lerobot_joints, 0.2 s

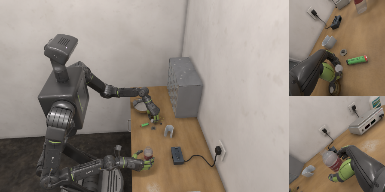R joints -21 23 -7 116 -3 -18 101, 441 -196 72, 63 70 -33, 74 -67 -1, 69, tips 15 5 124, 21 88 126, 4 89 125, -12 89 122, -27 86 110. L joints 25 23 -23 90 47 -70 -29, 510 149 16, 1 0 -100, -65 76 -1, 22, tips 15 -27 124, 24 -64 125, 6 -64 125, -10 -40 61, -21 -40 55. Torso joints 461. Camera 390 -919 1074, 5 79 -61, 100 -7 -1
{"right_j1.pos": -21.1, "right_j2.pos": 22.7, "right_j3.pos": -7.2, "right_j4.pos": 116.3, "right_j5.pos": -3.2, "right_j6.pos": -18.3, "right_j7.pos": 101.0, "right_grip.pos": 72, "right_thumb_x.pos": 15.1, "right_thumb_y.pos": 4.8, "right_thumb_z.pos": 124.4, "right_index_x.pos": 21.0, "right_index_y.pos": 88.5, "right_index_z.pos": 125.6, "right_middle_x.pos": 4.1, "right_middle_y.pos": 88.5, "right_middle_z.pos": 125.4, "right_ring_x.pos": -12.4, "right_ring_y.pos": 89.1, "right_ring_z.pos": 121.7, "right_little_x.pos": -27.1, "right_little_y.pos": 86.4, "right_little_z.pos": 110.0, "left_j1.pos": 24.6, "left_j2.pos": 23.0, "left_j3.pos": -23.3, "left_j4.pos": 89.7, "left_j5.pos": 47.4, "left_j6.pos": -70.4, "left_j7.pos": -29.0, "left_grip.pos": 23, "left_thumb_x.pos": 15.2, "left_thumb_y.pos": -27.2, "left_thumb_z.pos": 124.2, "left_index_x.pos": 23.6, "left_index_y.pos": -63.7, "left_index_z.pos": 124.9, "left_middle_x.pos": 5.9, "left_middle_y.pos": -64.2, "left_middle_z.pos": 125.4, "left_ring_x.pos": -9.7, "left_ring_y.pos": -40.1, "left_ring_z.pos": 61.2, "left_little_x.pos": -21.0, "left_little_y.pos": -40.0, "left_little_z.pos": 55.0, "t1.pos": 461.0}

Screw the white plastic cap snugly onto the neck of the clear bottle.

{"right_j1.pos": -20.3, "right_j2.pos": 22.4, "right_j3.pos": -7.5, "right_j4.pos": 115.1, "right_j5.pos": -3.2, "right_j6.pos": -17.8, "right_j7.pos": 100.8, "right_grip.pos": 50, "right_thumb_x.pos": 15.1, "right_thumb_y.pos": 16.6, "right_thumb_z.pos": 124.4, "right_index_x.pos": 21.0, "right_index_y.pos": 77.2, "right_index_z.pos": 125.6, "right_middle_x.pos": 4.1, "right_middle_y.pos": 76.3, "right_middle_z.pos": 125.4, "right_ring_x.pos": -12.4, "right_ring_y.pos": 76.8, "right_ring_z.pos": 121.7, "right_little_x.pos": -27.9, "right_little_y.pos": 78.8, "right_little_z.pos": 108.9, "left_j1.pos": 25.4, "left_j2.pos": 22.7, "left_j3.pos": -22.1, "left_j4.pos": 92.0, "left_j5.pos": 46.9, "left_j6.pos": -73.5, "left_j7.pos": -27.5, "left_grip.pos": 7, "left_thumb_x.pos": 16.0, "left_thumb_y.pos": -38.8, "left_thumb_z.pos": 121.3, "left_index_x.pos": 22.8, "left_index_y.pos": -59.0, "left_index_z.pos": 123.5, "left_middle_x.pos": 5.9, "left_middle_y.pos": -57.5, "left_middle_z.pos": 123.2, "left_ring_x.pos": -9.8, "left_ring_y.pos": -40.1, "left_ring_z.pos": 59.0, "left_little_x.pos": -21.0, "left_little_y.pos": -39.9, "left_little_z.pos": 53.3, "t1.pos": 461.0}
